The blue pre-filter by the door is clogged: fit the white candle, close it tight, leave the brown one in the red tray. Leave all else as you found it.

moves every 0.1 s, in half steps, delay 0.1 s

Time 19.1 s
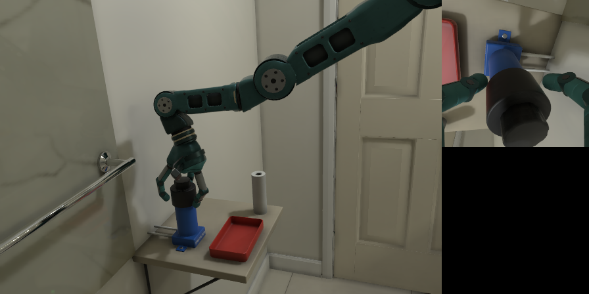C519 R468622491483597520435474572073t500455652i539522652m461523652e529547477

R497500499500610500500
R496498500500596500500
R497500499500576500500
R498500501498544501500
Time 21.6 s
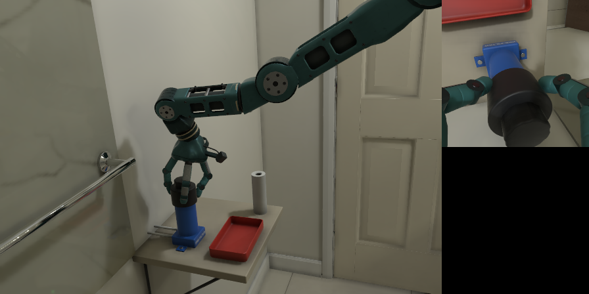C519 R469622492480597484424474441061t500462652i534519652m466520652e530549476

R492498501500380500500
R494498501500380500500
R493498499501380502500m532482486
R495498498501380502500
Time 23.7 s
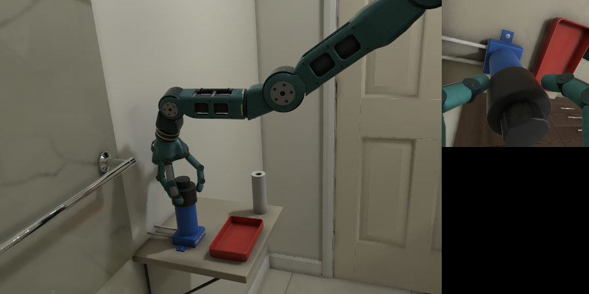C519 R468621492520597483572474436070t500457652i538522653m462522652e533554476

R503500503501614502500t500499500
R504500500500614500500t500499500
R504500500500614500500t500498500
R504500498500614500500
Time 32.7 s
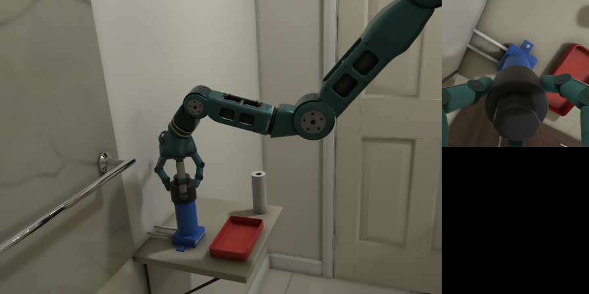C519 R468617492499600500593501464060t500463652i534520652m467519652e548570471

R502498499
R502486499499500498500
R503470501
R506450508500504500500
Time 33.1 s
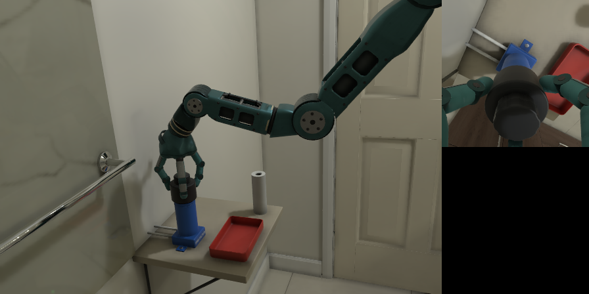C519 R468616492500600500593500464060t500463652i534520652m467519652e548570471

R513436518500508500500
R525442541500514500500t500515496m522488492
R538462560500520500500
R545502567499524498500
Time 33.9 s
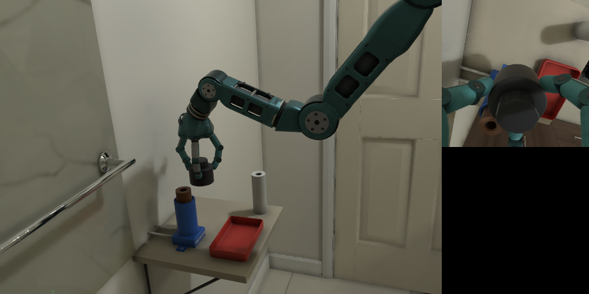C519 R480614510500600499583500444060t500464652i534520652m466520652e553572477

R525604537502514499500i480489493m520490493
R521600532500512500500i479489493m521489493
R517594523501510502500i479489493m521489493
R510572513i478489492m521489492
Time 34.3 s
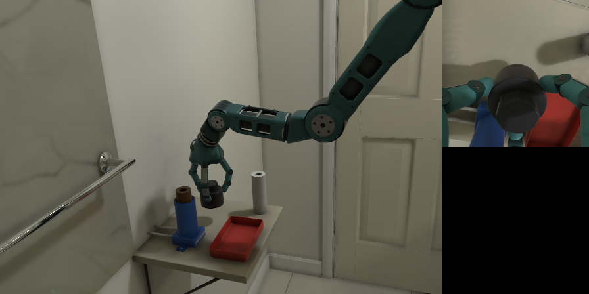C519 R484635517501600499577499436060t500464652i534520652m466520652e558574479

R504548505i478489492m521489492
R501522502i478489492m521490492
R500508500i478489492m522490493
Ri478489492m522489493
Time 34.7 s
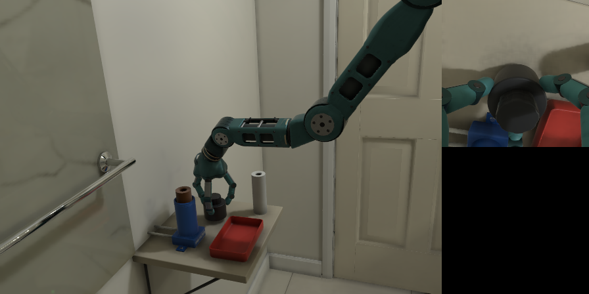C519 R485644519500600500576500435060t500464652i534520652m466520652e558574480

Rt500514496i477489492m522489492
Ri477489492m523489492
R500504500i477489492m523489492
R500512500i477489492m522490492
R500518500i478490492m522490492
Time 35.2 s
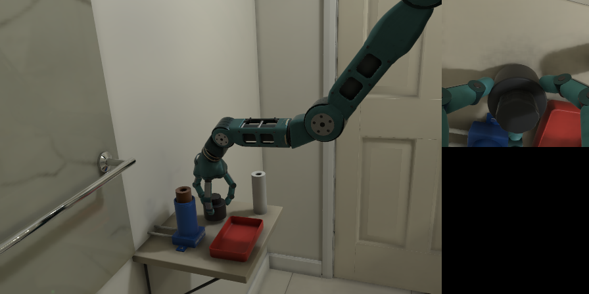C519 R485645519500600500576500435060t500464652i534520652m466520652e558574480

R500522500t500513496i478490492m522490493
R500518500i477490492m522490493
R502516499t500514496i477489492m523490492
Rt500515495i475488491m525489491
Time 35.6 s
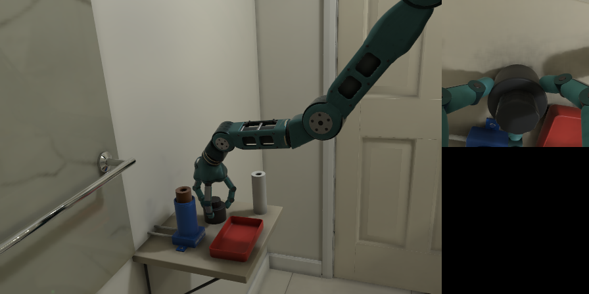C519 R485647519499600500576501435060t500464652i534520652m466520652e557573480

Rt500516495i474488491m526488491
R502516499i474488491m526488491
Rt500516495i473488490m527488490
Ri473488491m526488491
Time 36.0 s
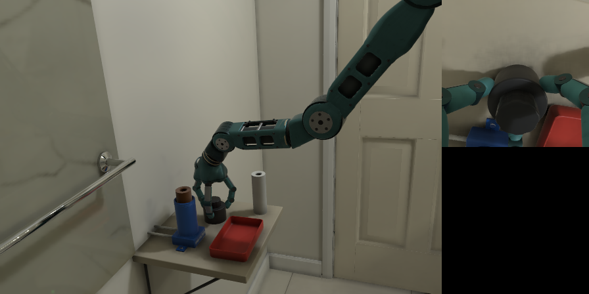C519 R485648519499600501576501435060t500464652i534520651m466519651e556573480

Rt500512497i480491494m520491494
Rt500504499i493497499m507497499
Rt500499500i500500501m500500501
R504516498499498498500t500499500i501500500m499500500
R504512498t500498500i501501500m499501500
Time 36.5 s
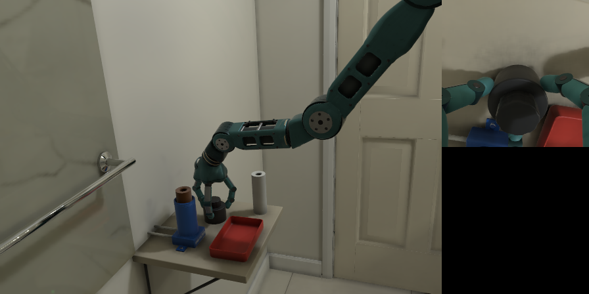C519 R485648519499600500576501435063t500463652i536521652m465520652e556573480

R502494499499498498500t500498500i502501500m498501500
R502472499500498500500t500493500i505503500m495503500
R500444496t500493500
R496422491i503502500m497502500
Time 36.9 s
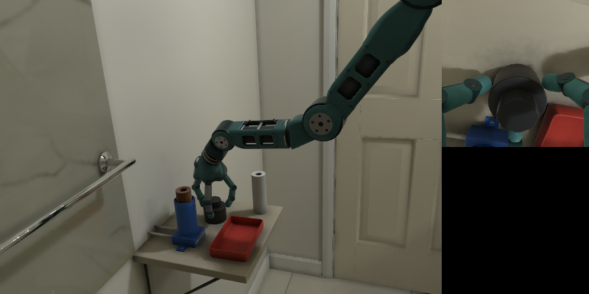C519 R485645519500600500577500436071t500458652i539522652m462522652e557574480

R487408480500498500500t500497501i500500501
R478402470499496498500
R474398461499496498500
R470400457500496500500
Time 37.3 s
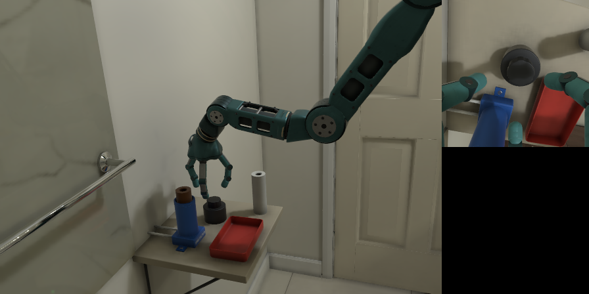C519 R482626514500600500578500438076t500454653i540523653m460523652e558575478

R466412449500494500500
R464428444499492498500
R457460434499492498500
R454488431500492500500
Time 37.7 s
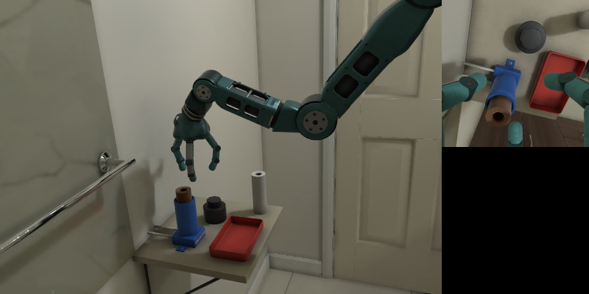C519 R475609503500600500581500441076t500454653i540523653m460523652e551571475

R460506441500494500500
R473508459498496501500
R487506480
hold
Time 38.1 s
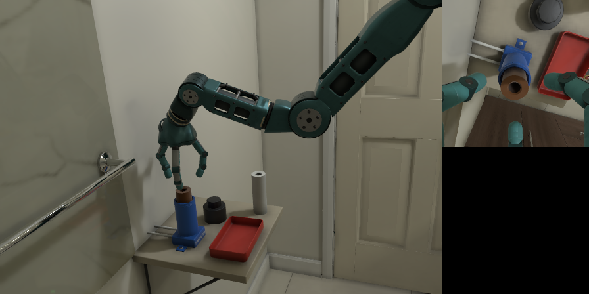C519 R468610492500600500583500444076t500454653i540523653m460523652e546568471

hold
hold
hold
hold
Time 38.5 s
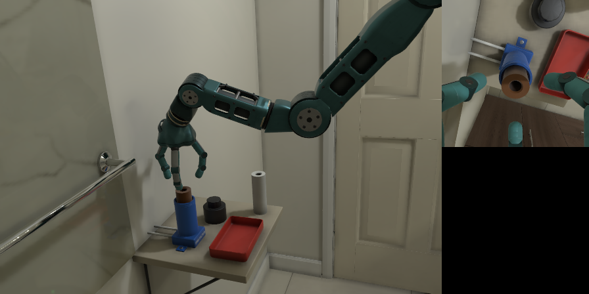C519 R468610492500600500583500444076t500454653i540523653m460523652e546568470

R500510500
R500524500
R502540499
R500548500
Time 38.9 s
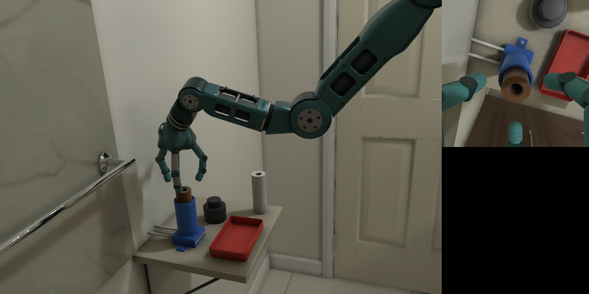C519 R468613492500600500583500444076t500454653i540523653m460523652e546568470

R500542500
R500530500
R500516500
hold
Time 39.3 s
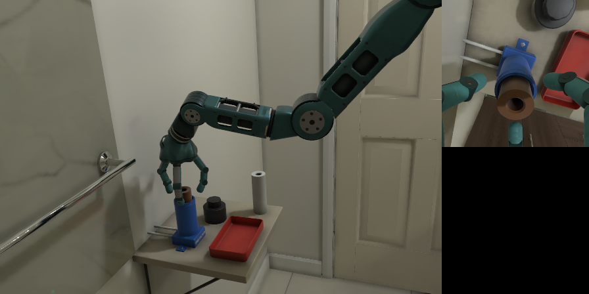C519 R468621492500600500583500444076t500454653i540523653m460523652e547569470

hold
hold
Rt500506500i495497500m505497501
Rt500511500i490494500m509495501
Rt500512500i489494500m510494501
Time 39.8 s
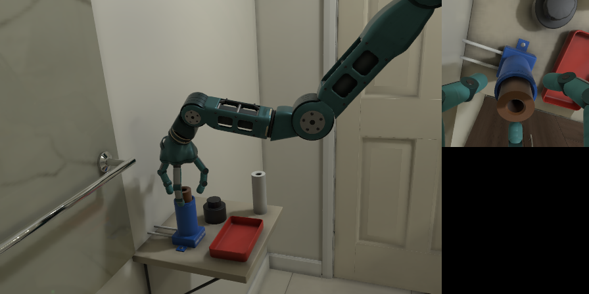C519 R468621492500600500583500444071t500456653i538522653m462522652e547569470

Rt500513500i489494500m511494500
Rt500513500i489493500m511493500
Rt500504499i495497498m505497498
Rt500513495i482490492m518490493
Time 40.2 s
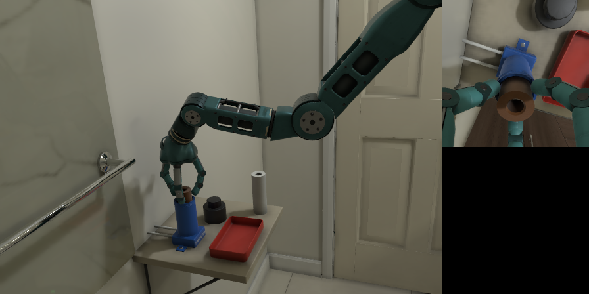C519 R468621492500600500583500444040t500473653i525514653m475515653e547569470

Rt500504500i499499500m504498500
Rt500508498i491495497m509495497
Rt500519492i477486488m523487488
Rt500529483i464479474m536480474
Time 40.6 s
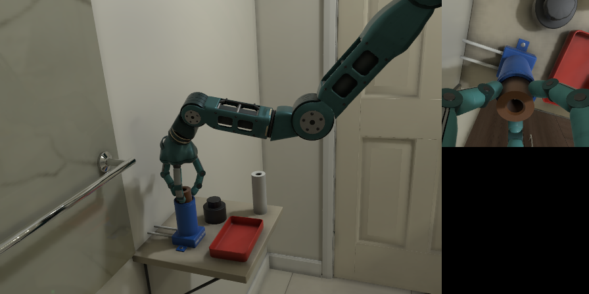C519 R468621492500600500583500444035t500474653i522513652m477513652e547569470

hold
R500492500
R500480500t500528484m535480475
R500458500
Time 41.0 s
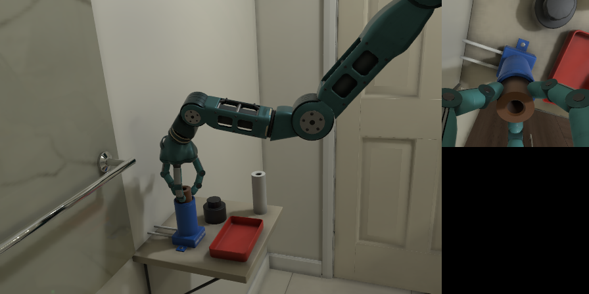C519 R468620492500600500583500444033t500476651i521512651m478513651e547569470

R500434500i465480474
R500418500
R500410500
R505414498
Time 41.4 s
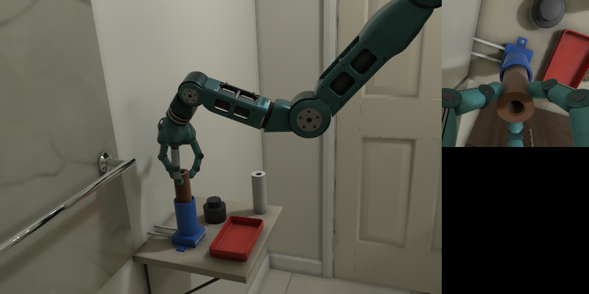C519 R468607492499600500583501444033t500476651i521512651m478513651e546568470

R514420496
R536440493
R562464487
R581496486
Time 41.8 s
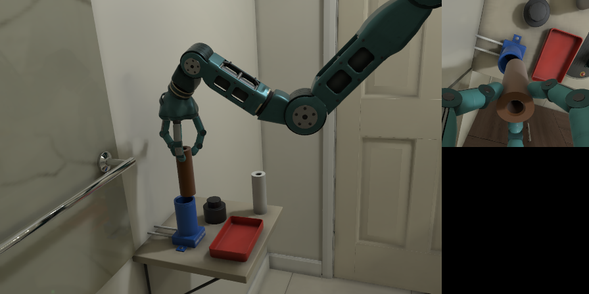C519 R473592491499600500583501444033t500476651i521512651m478513651e544566471

R587526483
R579554485
R569578487
R559588489501502497500
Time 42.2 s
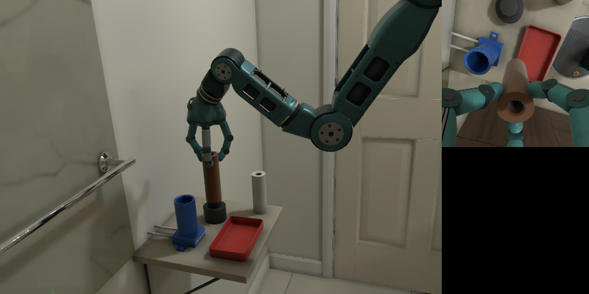C519 R489599488499600500583501444033t500476651i521512651m478513651e557576468

R552588490
R544572491
R532554494
R518530496
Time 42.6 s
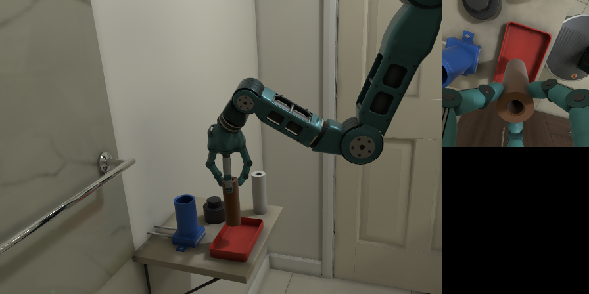C519 R500615486500600500583500444033t500476651i521512651m478513651e572584465

R508514499
hold
hold
hold
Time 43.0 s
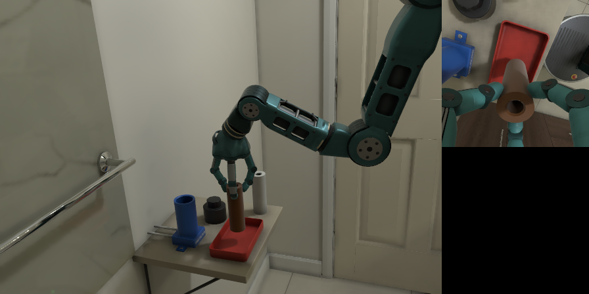C519 R501618485500600500583500444033t500476651i521512651m478513651e576585464

R500506500i464480474m536481474
R500514500
R500526500
R500534500i464481475m536481475
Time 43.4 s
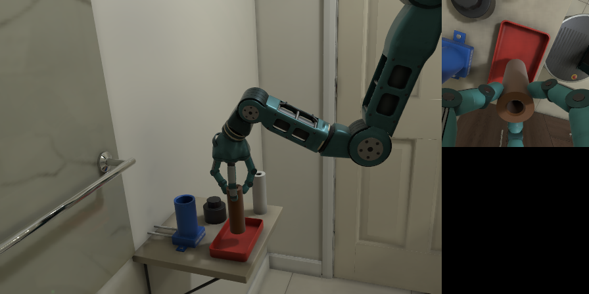C519 R501620485500600500583500444033t500476651i521512651m478513651e576585464

R500534500i464481475m536481475
R500528500i464481474m536481474
R500520500i464481474m536481474
R502512499i464481474m536481474
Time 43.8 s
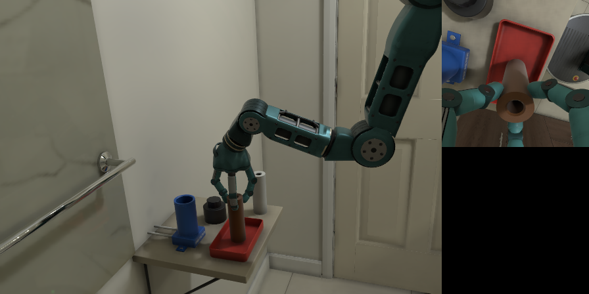C519 R501627485500600500583500444033t500476651i521512651m478513651e578585464

Ri464481475m536481475
R500500500t500528485i464481475m536481475
Ri464481474m536481475
Ri464481474m536481475
R500502500t500522490i471485483m529485483
Rt500508497i489494496m511494496
R500500500500498500500t500499500i500500501m500500501
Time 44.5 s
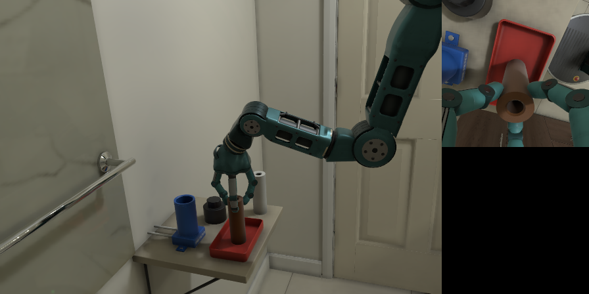C519 R501627485500600500583500444033t500476651i521512651m478513651e579585464

Rt500499500i501500500m499501500
R500502500500496500500t500499499i501501499m499501499
Rt500499499i501501499m499501499
R500498500500498500500t500495500i505503500m495503500
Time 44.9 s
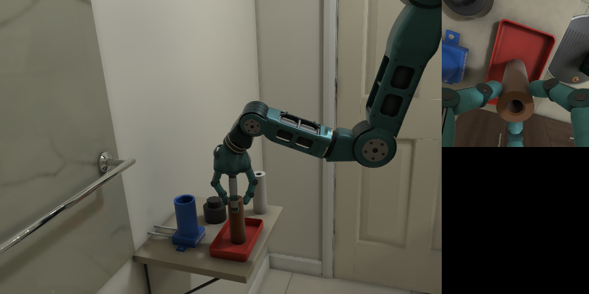C519 R501627485500600500584500445038t500473651i523514652m476514652e579586464

R500486500t500486501i512507501m489507501
R502470504m489506501
R507454516500504500500
R515446535500510500500
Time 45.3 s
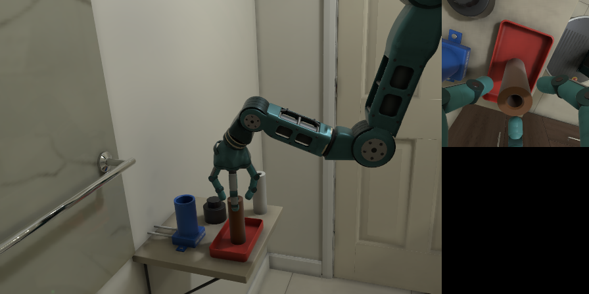C519 R502624486500600500584500446062t500460652i534519653m466519652e579585464

R528454562500520500500
R539466583500528500500
R546482598499534498500
R548492603499534498500
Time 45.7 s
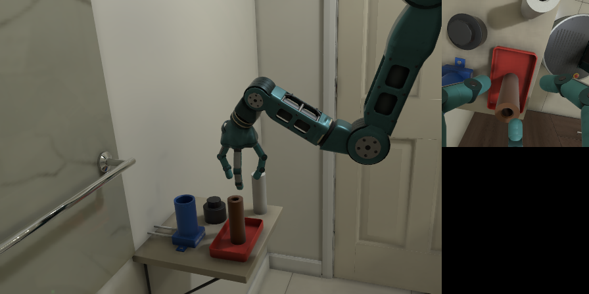C519 R508615499500600500574500433065t500459652i535520653m464521652e578585467

R548506601500534500500
R544514594500532500500
R534514572502524499500
R523508547502516499500
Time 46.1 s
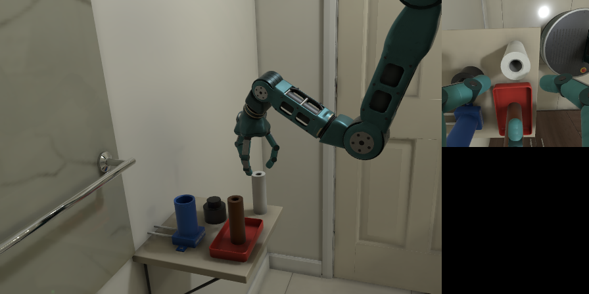C519 R518616520500600499557499418065t500459652i535520653m464521652e579585473

R512504521
hold
R500500500
hold
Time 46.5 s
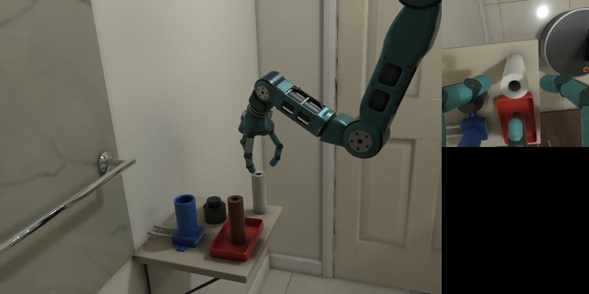C519 R520617524500600500553500415065t500459652i535520653m464521652e579584474

R498502501
R498510501
R498522501
R500538500
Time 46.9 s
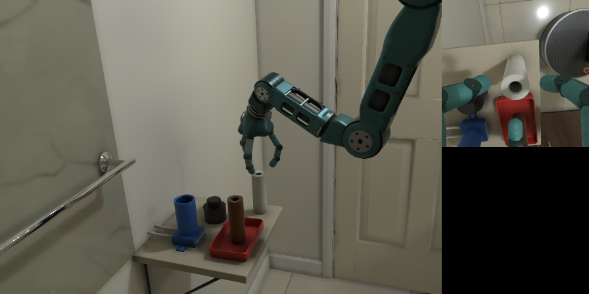C519 R519618524500600500553500415065t500459652i535520653m464521652e579584474

R500548500
R500542500
R500528500
R500514500
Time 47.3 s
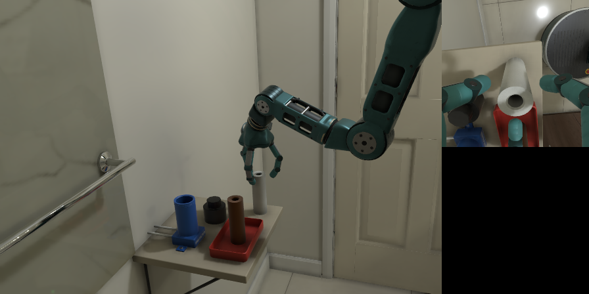C519 R519627524500600500553500415065t500459652i535520653m464521652e581585473

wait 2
R500500500
Rt500502500i497499500m502499500
Rt500508500i493496500m507496500
Rt500512500i489494500m510494500
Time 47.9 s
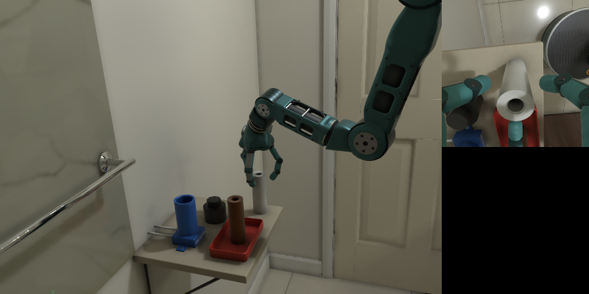C519 R519628524500600500553500415064t500460652i534520653m465520652e582585473

Rt500512500i489494500m510494500
Rt500511500i490494500m510494500
Rt500507498i490494497m510494497
Rt500500501i499500500m501499500
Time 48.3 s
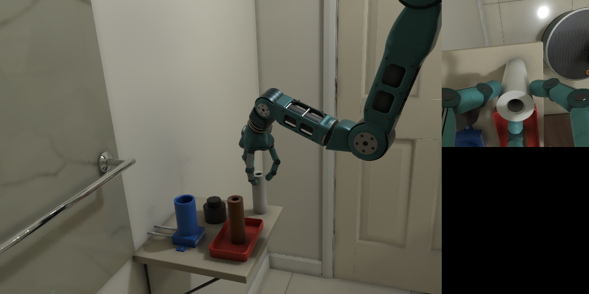C519 R519628524500600500553500415037t500474653i523513653m476514653e582585473

Rt500509496i487493494m512493495
Rt500521491i474485485m525485486
Rt500531483i462478473m537479474
R500498500i463479473m536479473
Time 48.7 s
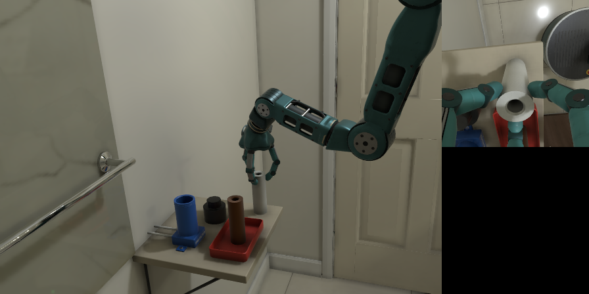C519 R519628524500600500553500415034t500475652i522512652m478513652e582585473

R497488499m536479474
R491474495i465479474m535480475
R478456486500496500500
R463444477500490500500
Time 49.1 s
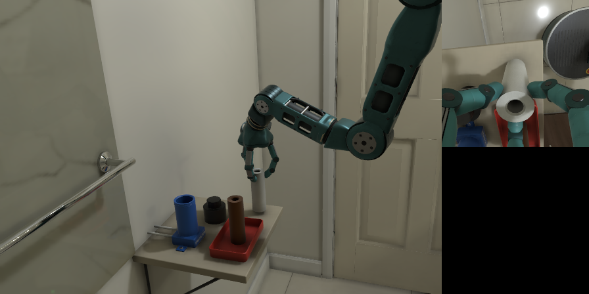C519 R518625523500600500553500415033t500476651i521512652m478513652e581585473

R446438467500486500500
R434436460500484500500
R429436455500484500500
R429436455500484500500
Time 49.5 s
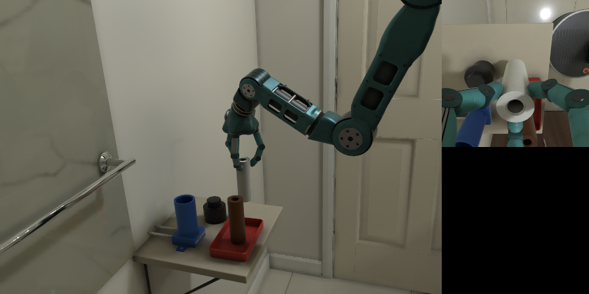C519 R507612516500600500561500421033t500476651i521512652m478513652e573582475

R429436455500482500500
R430436457497482499500
R430436457498484501500
R428440456500484500500
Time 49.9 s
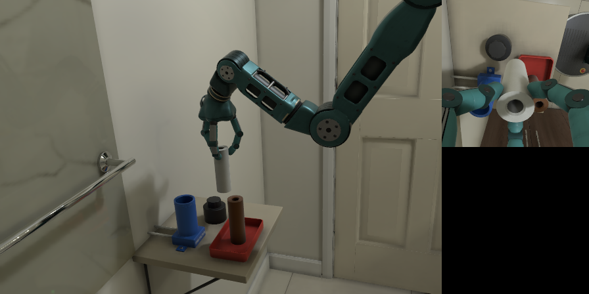C519 R492599507500600500570500429033t500476651i521512652m478513652e559576475

R427454454500482500500
R424470453500482500500
R427496454498482501500
R433514458499484503500
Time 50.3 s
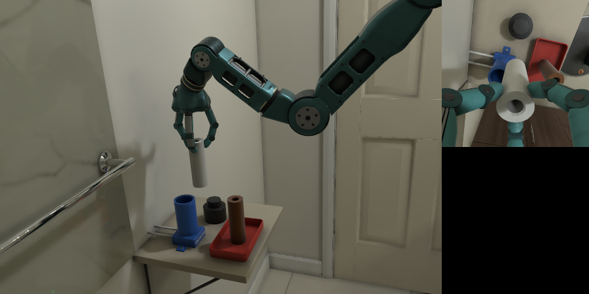C519 R477590498501600500579500438033t500476651i521512652m478513652e546568474

R453522468501488502500
R472520482501492502500
R489512494
hold
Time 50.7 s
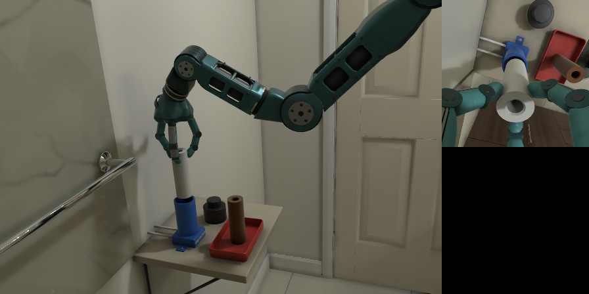C519 R468595492500600500583500445033t500476651i521512652m478513652e542564471

hold
hold
R502504499
R502510499
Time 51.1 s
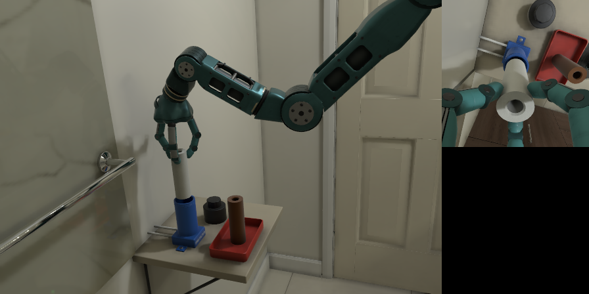C519 R468595492500600500583500445033t500476651i521512652m478513652e542564471

R502522499
R502534499
R502552499
R500564500
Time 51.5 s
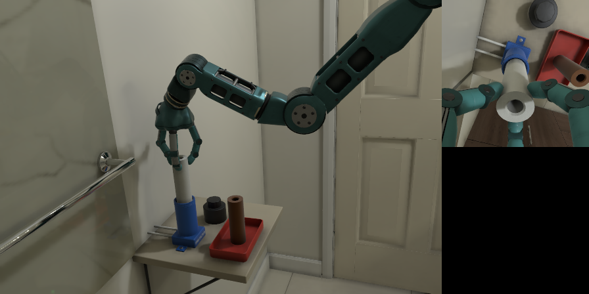C519 R468600492500600500583500445033t500476651i521512652m478513652e543566471

R500574500
R500576500
R500568500
R500554500
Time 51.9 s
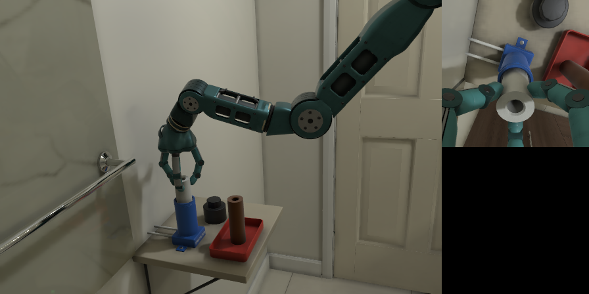C519 R468615492500600500583500445033t500476651i521512652m478513652e546568470

R500532500
R503518501
R500506500
hold
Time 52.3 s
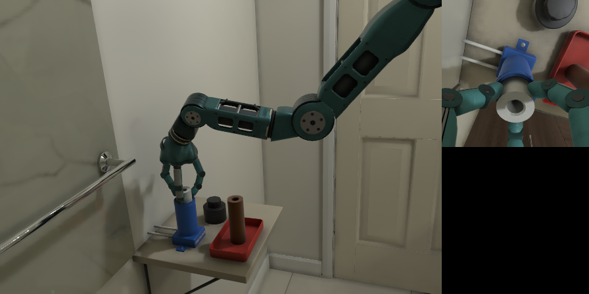C519 R468621492500600500583500445033t500476651i521512652m478513652e547569470

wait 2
Rt500516493i480488490m520488490
R502502499499498498500t500500501i499500500m501500500
Rt500499500i501500500m499500500
R501502502500498500500t500499500i501501500m499501500
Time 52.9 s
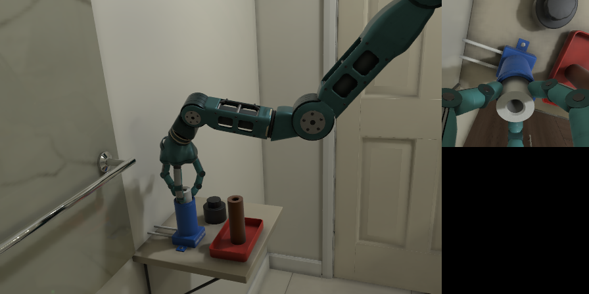C519 R468621492500600500584500445035t500474652i522513652m477513652e547569470

R501504502500496500500t500498499i501501499m499501499
R500500500i502501500m498501500
R500488500t500491500i508505500m493504500
R501474502t500485500i513507500m488507500
